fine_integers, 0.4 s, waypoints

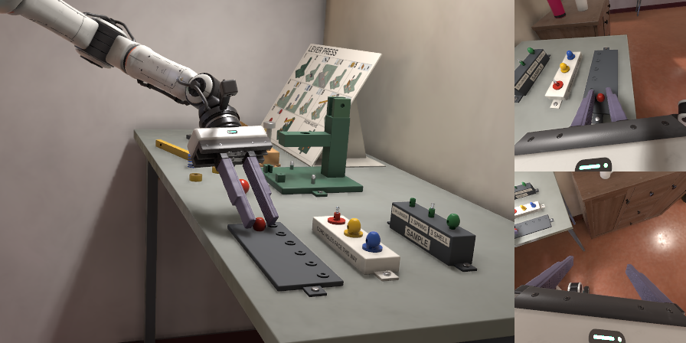R 285 -359 319, 43 -3 -90, -16 -99 -4, 128. L 530 139 30, 40 -67 -63, -86 -51 0, 29. Base. Camera 530 -786 325, -1 97 -24, 100 2 6
28455,-35910,31884,-30493,2534,-7009,12800,52977,13896,2957,21797,-12387,10415,2904,0,0,0

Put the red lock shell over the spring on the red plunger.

28456,-35907,31883,-30493,2533,-7008,12800,53084,13924,3309,21833,-12343,10432,1404,-21,-2,4
